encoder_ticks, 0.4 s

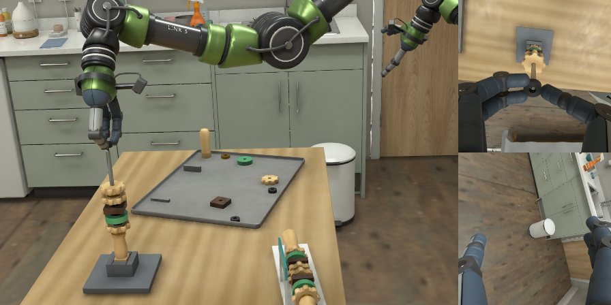R joints 6 -15 135 19 -97 30, 496 -230 240, 83 -12 -54, 38 -58 72, 126, tips 0 -75 146, 12 74 147, -12 74 147. L joints 64 49 60 -37 -92 -116, 316 853 278, 0 1 -100, -71 71 0, 13, tips 0 15 128, 12 -14 131, -12 -15 131. Torso joints 753. Base. Camera -695 1393 675, 72 -59 -35, -65 -76 -6
2114,1880,3583,2262,942,2384,126,0,-75,146,12,74,147,-12,74,147,2775,2608,2726,1622,997,728,13,0,15,128,12,-14,131,-12,-15,131,753,0,0,2048

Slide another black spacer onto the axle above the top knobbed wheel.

2113,1880,3582,2262,942,2384,126,0,-75,146,12,74,147,-12,74,147,2775,2590,2672,1622,1053,772,10,0,14,128,12,-13,130,-12,-14,130,753,0,0,2048
